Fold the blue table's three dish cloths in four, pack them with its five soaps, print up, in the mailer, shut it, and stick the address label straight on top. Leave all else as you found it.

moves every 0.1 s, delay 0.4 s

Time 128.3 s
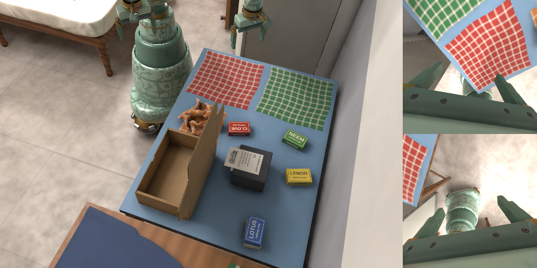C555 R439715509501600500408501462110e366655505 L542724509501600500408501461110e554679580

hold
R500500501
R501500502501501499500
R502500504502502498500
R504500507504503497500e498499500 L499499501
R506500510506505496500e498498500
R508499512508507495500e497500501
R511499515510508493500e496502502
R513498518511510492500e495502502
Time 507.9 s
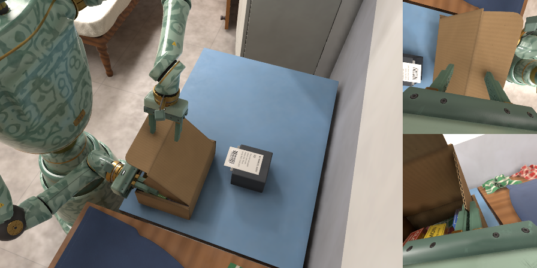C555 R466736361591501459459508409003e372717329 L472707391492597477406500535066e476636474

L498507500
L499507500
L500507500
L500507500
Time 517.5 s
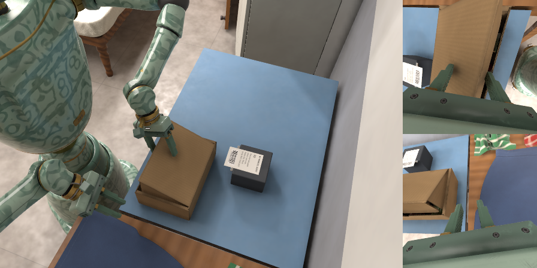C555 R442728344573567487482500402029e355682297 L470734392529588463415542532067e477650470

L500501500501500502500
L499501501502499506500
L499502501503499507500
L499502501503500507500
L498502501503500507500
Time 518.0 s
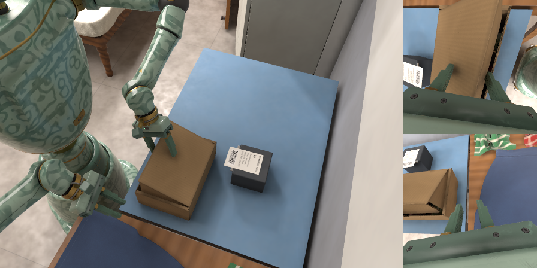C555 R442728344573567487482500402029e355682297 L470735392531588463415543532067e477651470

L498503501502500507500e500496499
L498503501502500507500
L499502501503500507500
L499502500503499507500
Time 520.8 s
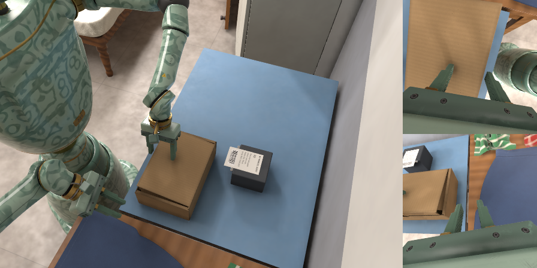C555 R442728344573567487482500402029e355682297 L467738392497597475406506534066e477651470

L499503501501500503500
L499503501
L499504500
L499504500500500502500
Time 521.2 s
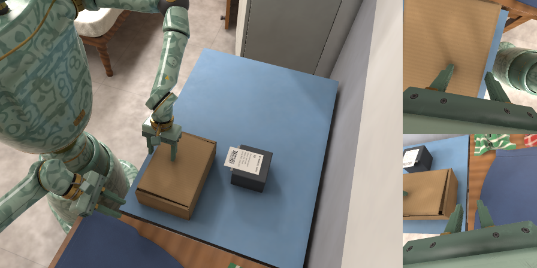C555 R442728344573567487482500402029e355682297 L467739392494597477406502534066e477652469

L499503500
L499503501501500502500
L499504501
L499504500501500502500
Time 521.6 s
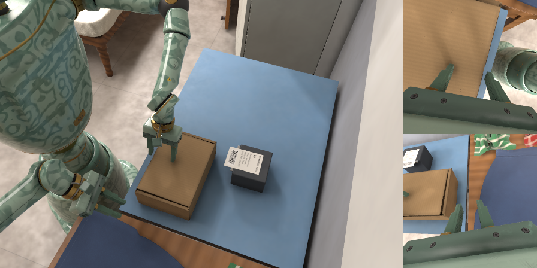C555 R442728344573567487482500402029e355682297 L467740393492597477406500534066e477653469

L499503500
hold
hold
L499499501500500500497
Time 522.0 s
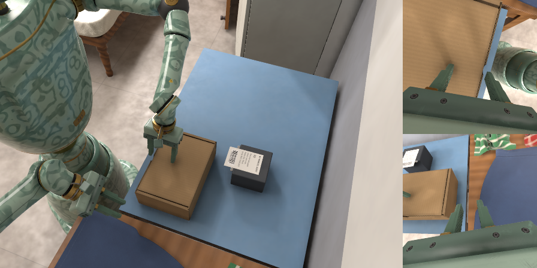C555 R442728344573567487482500402029e355682297 L467741393489597478406498534066e477655469

L499496501
L500492501500500501497
L501487502
L502485504500499501497
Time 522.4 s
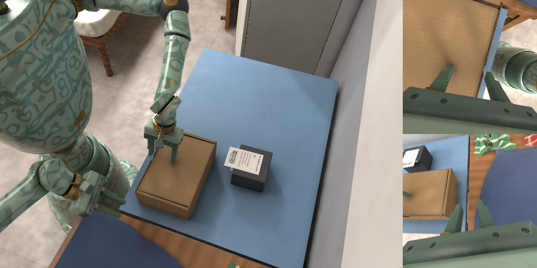C555 R442728344573567487482500402029e355682297 L467741393489597478406497534063e477655469

L502486505499496502500
L504489509498492503497
L507492512497488505500
L508494515496486507497e501497524
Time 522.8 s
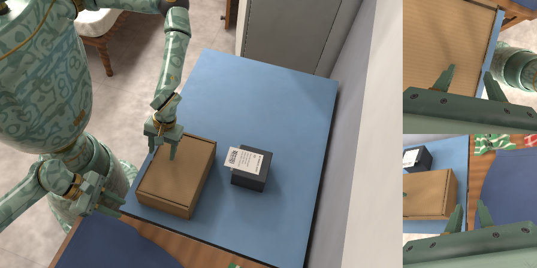C555 R442728344573567487482500402029e355682297 L467737393488597478406496534057e477653470

L508495516496485507500e501498526
L509495516496485507497
L509495515497485507500
L509494515497484507497
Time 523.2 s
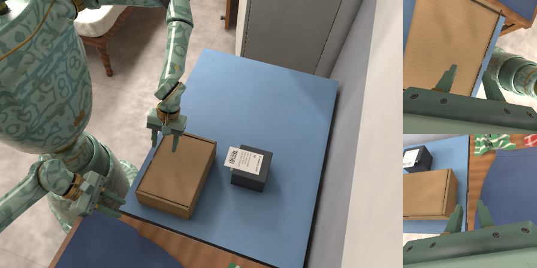C555 R442728344573567487482500402029e355682297 L470733398485595472402490518051e478650480

L508495516496484507500
L508496515495486507497
L509497513495487508500
L507499512494488510497
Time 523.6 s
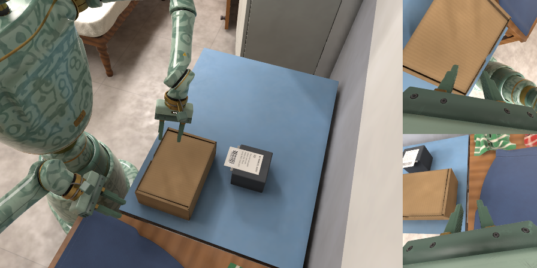C555 R442728344573567487482500402029e355682297 L473731404483592464402481498045e478650488

L506501510493489511500
L506502509493489512497
L506502509493489512500
L505502509492490511497
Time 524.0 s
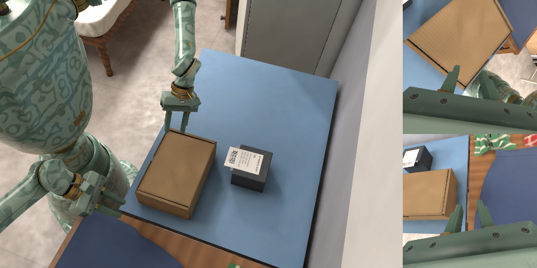C555 R442728344573567487482500402029e355682297 L477729410481587453407469479039e476652500

L505502509492490511500
L506502509492490512497
L507501509492490512500
L507501510492489512497
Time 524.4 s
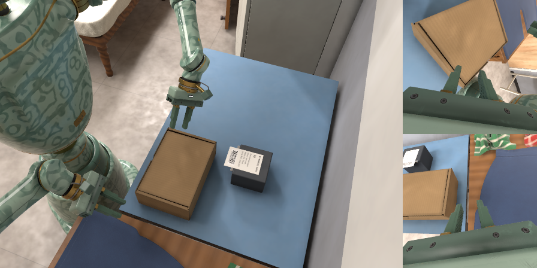C555 R442728344573567487482500402029e355682297 L480730415476577441419451469033e473659509

L507501510492489511500
L507501509492490511500
L507502509492490511500e486520511
L506503508492490512500e484523510
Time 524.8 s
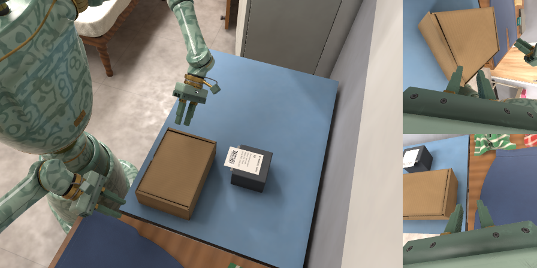C555 R442728344573567487482500402029e355682297 L483731419473565429434433465027e468666517

L506504508491491512500e485523508
L505505506490492511500e486525504
L504506503489492511500e484529501
L504506502488493511500e480535498
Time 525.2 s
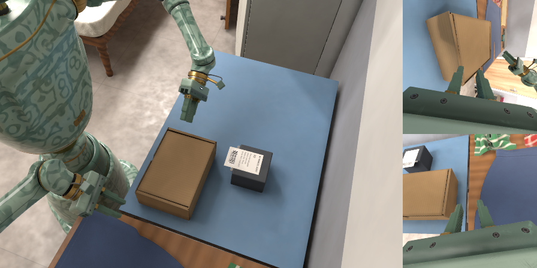C555 R442728344573567487482500402029e355682297 L486732423475551418453419464027e463673522

L504507503488493511500e477539495
L505508504488493511500e474539492
L505507504488493510500e474537488
L505507504489493510500e476533486
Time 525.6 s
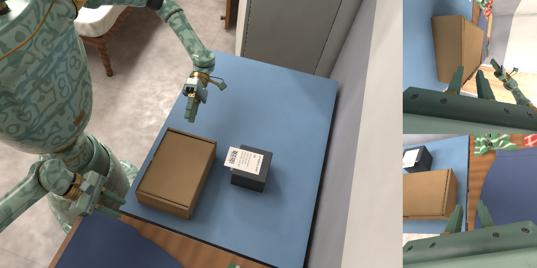C555 R442728344573567487482500402029e355682297 L488735425478533408472408473027e457684524

L504506504490493510500e478528485
L503505503492495508500e484520487
L502503502495497505500e490512491
hold
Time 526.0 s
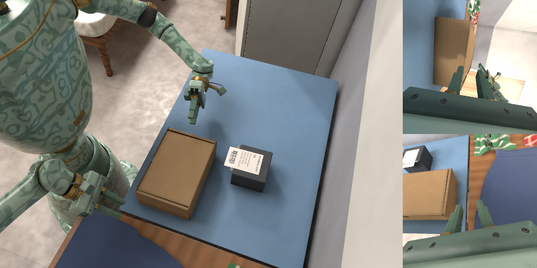C555 R442728344573567487482500402029e355682297 L490739427485511402492401490027e444704519

hold
hold
hold
L500500500
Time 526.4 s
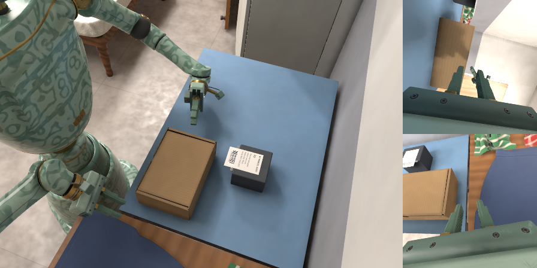C555 R442728344573567487482500402029e355682297 L491740428490502401501400498027e439710515

B503503497
B508507492
L501500500 B513512487
B518516483
B523519479
B526522476
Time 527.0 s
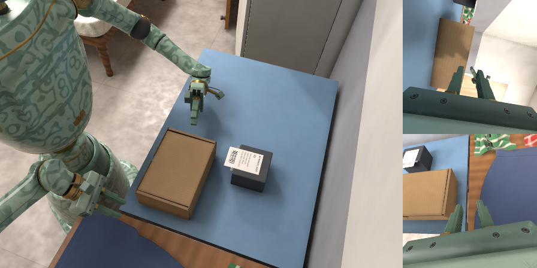C555 R442728344574566487482500402029e355682297 L491740428489502401500400498027e440710515

B528524473
B529525472
B529525473
B527524475
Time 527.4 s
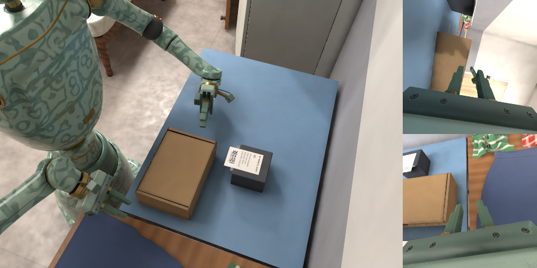C555 R447728343573566483477500403029e357682301 L501740425484502401500400498027e453710515

B525521477
B521518480
B516514484
B511510489
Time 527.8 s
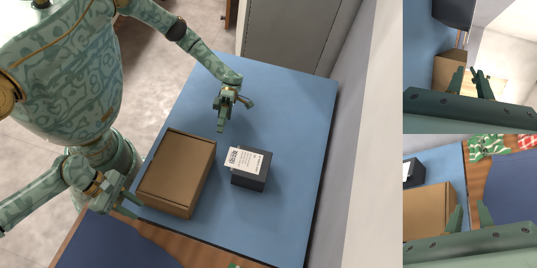C555 R456728342571567477469500405029e362682308 L515740419476502403500400498027e475710513

B506505494
hold
hold
hold
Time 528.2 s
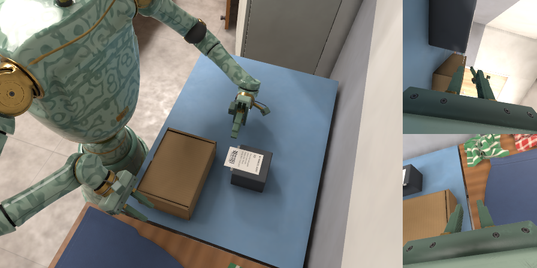C555 R462728341569567472463500407029e367682313 L527740414470502405500400498027e494710509

hold
hold
hold
hold
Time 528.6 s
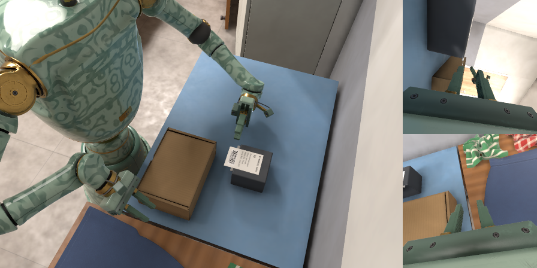C555 R462728341569567472462500407029e367682313 L528740413469502405500400498027e495710509

L499501499
L499503497e496504496
L497505495e495507493
L496507494e494507492
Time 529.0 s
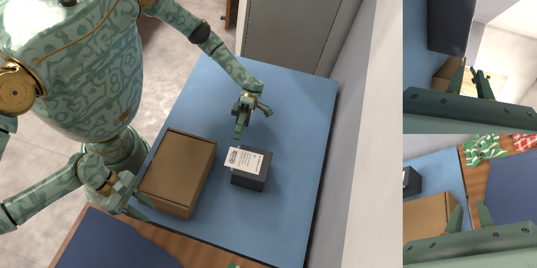C555 R462728341569567472462500407029e367682313 L528740413469502405500400498027e495710509

L496507492e494507491
L496507491500499499500e494507491
L496505490e495506491
L496503489e496505491
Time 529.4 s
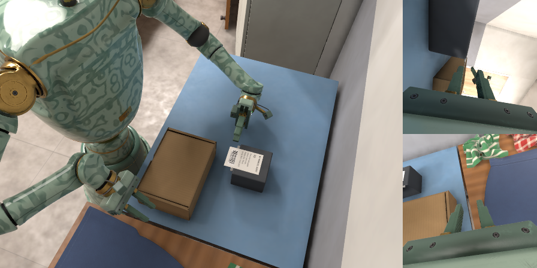C555 R463728341569567472462500407029e367682313 L527742411469502405500400498027e493712507

L496501488e496505490
L496500488e496505491
L496500489e496505491
L496500489e496505491
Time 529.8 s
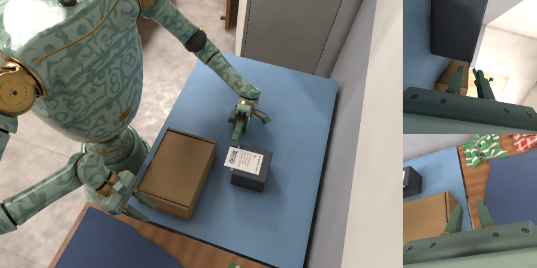C555 R463728341569567472462500407029e367682313 L525745407470502405499400498027e491715503

L497499492e496504493
L498499495e496503494
Le498502497
hold
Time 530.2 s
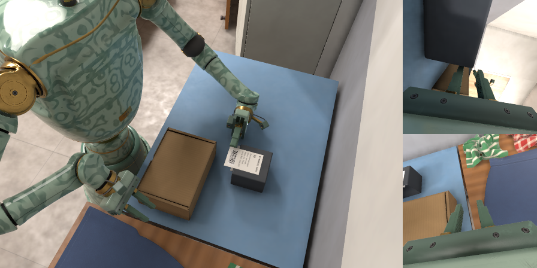C555 R463728341569567472462500407029e367682313 L523745402470502405499400498027e489717499

L500500500
hold
hold
L499499500500500500494
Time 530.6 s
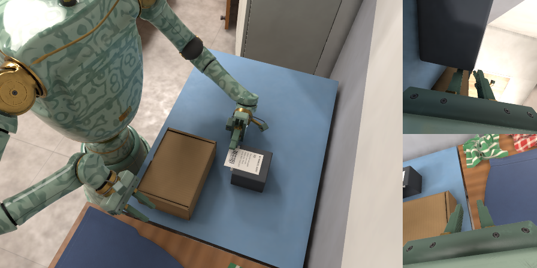C555 R462728341569567472462500407029e367682313 L523745400470502405499400498027e488718497

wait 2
L500500500500500500494
hold
L500500500500500500495
hold
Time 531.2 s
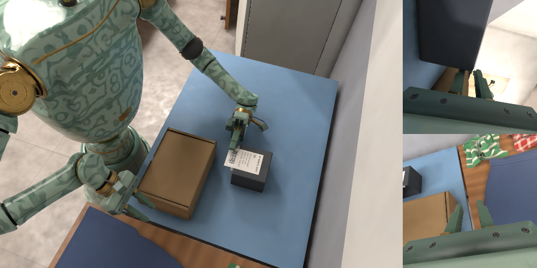C555 R463728341569567472462500407029e367682313 L523745400470502405499400498021e488718497

L500499501500500500497
hold
L500500500500500500497
hold
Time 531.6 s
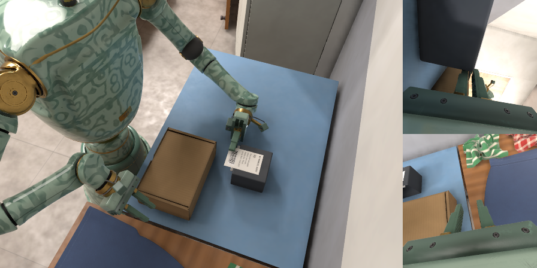C555 R463728341569567472462500407029e367682313 L523745400470502405499400498010e488718497

hold
hold
hold
hold
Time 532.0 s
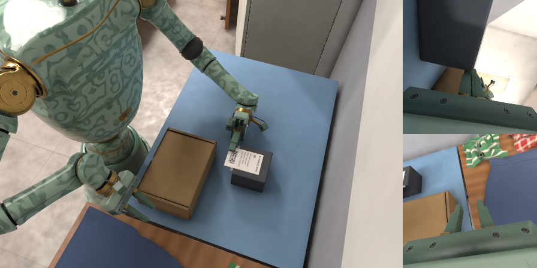C555 R462728341569567472462500407029e367682313 L523745400470502405499400498000e488718497

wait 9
L500500500
L500499500501500501500e498501499
L500498500502500503500e498502498
L500496499502500504500e499501499
L501495499502500504500
L501495499502501504500
L501495499502500505500
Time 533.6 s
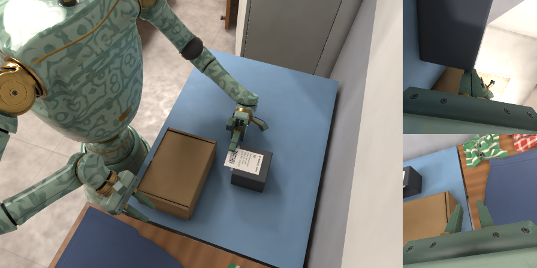C555 R463728341569567472462500407029e367682313 L523745400470502405500400498000e487718497

L501495499502500505500
L501496500501500504500
L501497500501500503500
L500498500
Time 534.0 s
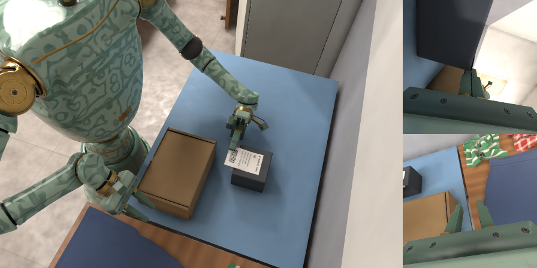C555 R462728341569567472462500407029e367682313 L523743400469504405506400494000e488718497

hold
hold
hold
L500498500
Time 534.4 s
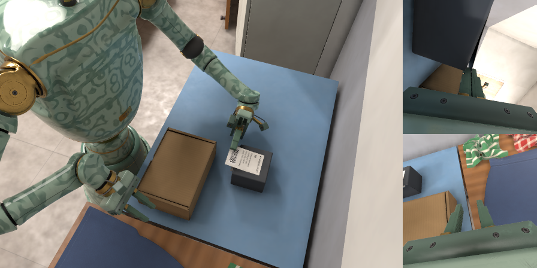C555 R463728341569567472462500407029e367682313 L524742400470504405512401492000e489717498

L500495500
L500491501
L499488501499500500500
L499486500
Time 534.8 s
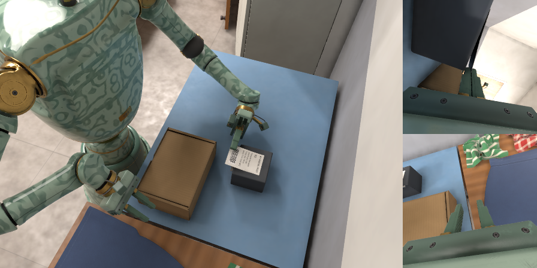C555 R463728341569567472462500407029e367682313 L524741400469504405512401492000e489717498

L500485500
L499486501499500499500
L497486501499500498500
L495486501498500497500
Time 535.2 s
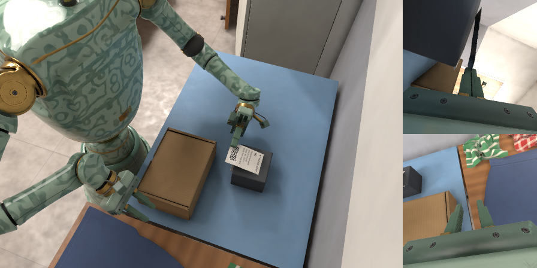C555 R463728341569567472462500407029e367682313 L523736400470503405512401493000e489717500

L494486501498500496500
L494487501498501495500
L493487502498501495500
L493487502498500496500
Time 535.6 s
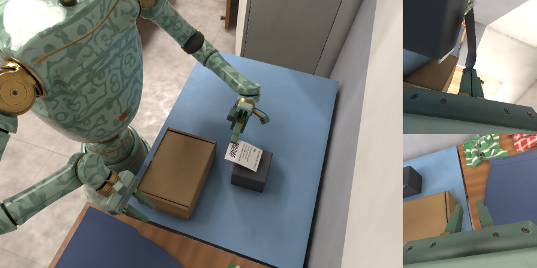C555 R463728341569567472462500407029e367682313 L522730400470503405510401494000e489716503

L494488501498500496500
L495491501499500497500
L497495501
hold
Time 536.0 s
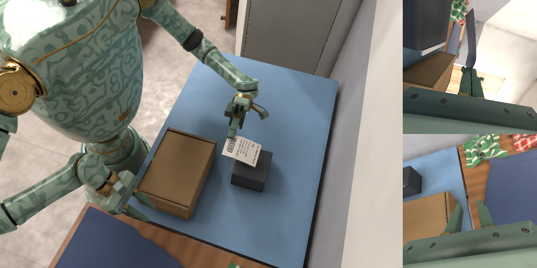C555 R463728341569567472462500407029e367682313 L520726401469503405503400496000e488716505

hold
hold
R501499502501500501510 L495499500
R503498504501500503500 L488499500
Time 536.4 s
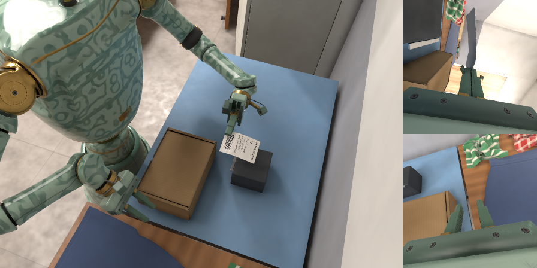C555 R463728341569567472462500407029e367682313 L518722401470503405500400497000e487715508

R506497507502500506500 L480500501499500499500
R508497510503499508500 L473501502499501499500
R509496512504499510500 L469500503
R510496512504499510500 L467500503500501500500
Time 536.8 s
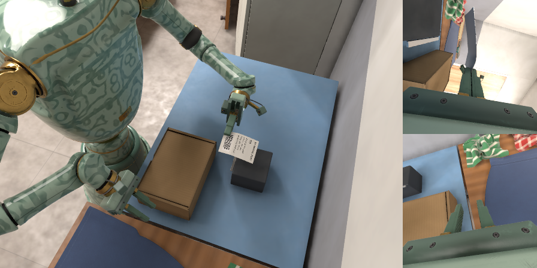C555 R463728341568568472462500407039e367682313 L517722401469502405500400497000e487716508

R510496513504499510500 L466501502
R509495513504499510500 L466501502500501500500
R509495513504499510500 L466500503
R509495513504499510500 L466501503499502500500
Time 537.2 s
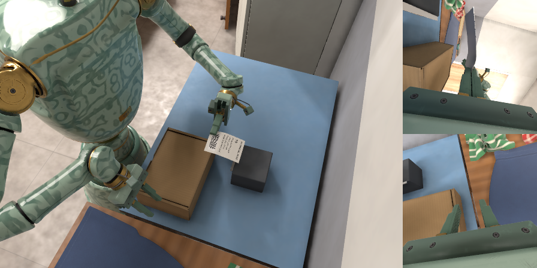C555 R467726346558578477464500407039e379686313 L503723402469502405499400498000e479717513

R509496513504499510500 L468502502
R510497514503500509500 L470503501
R510498516503500508500 L473506501
R510499517503500507500 L477509501e482504502
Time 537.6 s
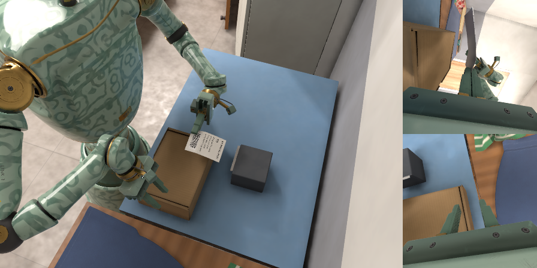C555 R471725352546587483465500406039e392687313 L488723403467502406499400499000e471718518

R511500518503500507500 L483510500e484504499
R511500518502500507500 L488512500
R510500518502500506500 L493513500
R510500518503500506500 L496511500
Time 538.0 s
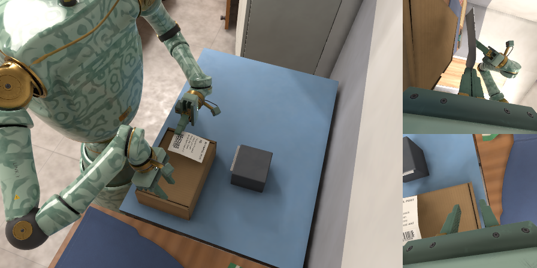C555 R475724357536592487466500406039e402687315 L478725403467501406499400499000e466719520

R510500518503500507500 L498508500
R511500519502500507500 L499506500
R511500518502500506500
R509500516502500505500
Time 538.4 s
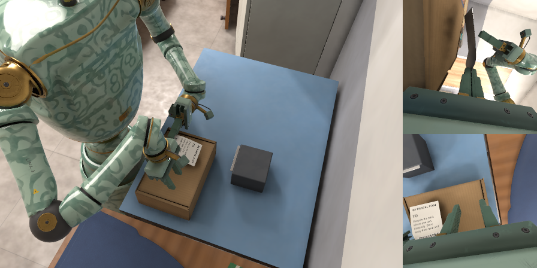C555 R480724366525596491466500406039e417685320 L473731403467501406499400499000e459721519

R506499512502500504500
R504499508
R502500504501500501500
hold
